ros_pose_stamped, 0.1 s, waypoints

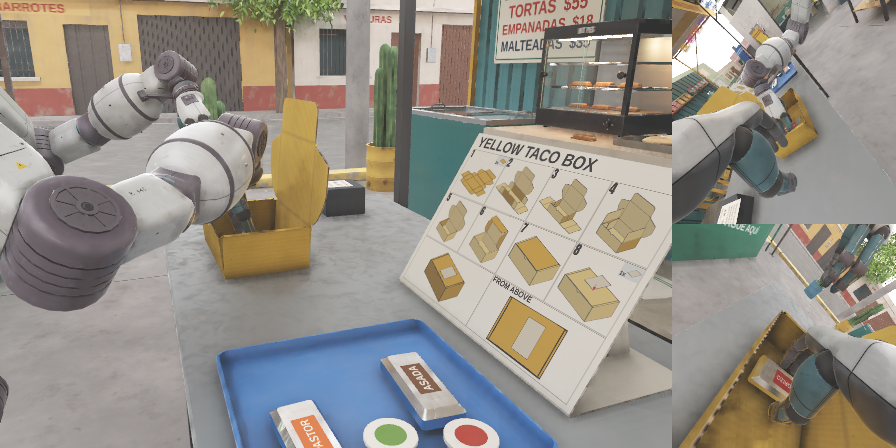R 659 43 32, 21 1 -98, -2 100 0, 65, tips 21 15 153, 30 100 155, 6 100 154. L 604 260 164, 22 -10 -97, -11 99 -13, 49, tips 21 -24 153, 29 -93 155, 6 -94 154. Base. Camera 465 -1042 374, 33 90 -28, 94 -35 0
right_pose: {position: {x: 0.6594, y: 0.0433, z: 0.0317}, orientation: {x: -0.010, y: 0.994, z: 0.002, w: 0.107}}
right_gripper: {position: 0.0646}
right_thumb: {thumb_x: 0.0213, thumb_y: 0.0154, thumb_z: 0.1532}
right_index: {index_x: 0.0299, index_y: 0.1005, index_z: 0.1547}
right_middle: {middle_x: 0.0055, middle_y: 0.1004, middle_z: 0.1544}
left_pose: {position: {x: 0.6040, y: 0.2597, z: 0.1642}, orientation: {x: -0.063, y: 0.990, z: -0.058, w: 0.108}}
left_gripper: {position: 0.0494}
left_thumb: {thumb_x: 0.0212, thumb_y: -0.0236, thumb_z: 0.1530}
left_index: {index_x: 0.0294, index_y: -0.0932, index_z: 0.1545}
left_middle: {middle_x: 0.0057, middle_y: -0.0936, middle_z: 0.1544}
base: {forward: 0.0000, left: 0.0000, turn_left: 0.000}

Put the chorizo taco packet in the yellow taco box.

right_pose: {position: {x: 0.6570, y: 0.0345, z: 0.0887}, orientation: {x: -0.010, y: 0.994, z: 0.003, w: 0.109}}
right_gripper: {position: 0.0668}
right_thumb: {thumb_x: 0.0213, thumb_y: 0.0139, thumb_z: 0.1532}
right_index: {index_x: 0.0298, index_y: 0.1013, index_z: 0.1547}
right_middle: {middle_x: 0.0055, middle_y: 0.1019, middle_z: 0.1544}
left_pose: {position: {x: 0.6039, y: 0.2597, z: 0.1645}, orientation: {x: -0.059, y: 0.991, z: -0.054, w: 0.106}}
left_gripper: {position: 0.0495}
left_thumb: {thumb_x: 0.0214, thumb_y: -0.0232, thumb_z: 0.1530}
left_index: {index_x: 0.0294, index_y: -0.0934, index_z: 0.1545}
left_middle: {middle_x: 0.0056, middle_y: -0.0928, middle_z: 0.1541}
base: {forward: 0.0003, left: 0.0001, turn_left: 0.000}
